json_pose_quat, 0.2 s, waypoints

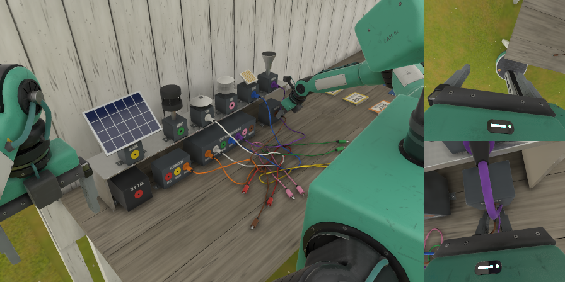R 696 -671 56, 54 -4 -84, -8 -100 0, 24. L 412 388 453, 0 1 -100, 0 -100 -1, 110. Base. Camera 18 453 814, 58 -58 -57, -73 -68 -5
{"right": {"position": [0.696, -0.671, 0.056], "rotation": [0.011, 0.958, -0.036, 0.284], "gripper": 0.024}, "left": {"position": [0.412, 0.388, 0.453], "rotation": [0.003, -1.000, 0.000, -0.002], "gripper": 0.110}, "base": [0.000, 0.000, 0.000]}

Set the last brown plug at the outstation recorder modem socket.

{"right": {"position": [0.694, -0.670, 0.059], "rotation": [0.010, 0.958, -0.034, 0.283]}, "left": {"position": [0.413, 0.388, 0.453]}}
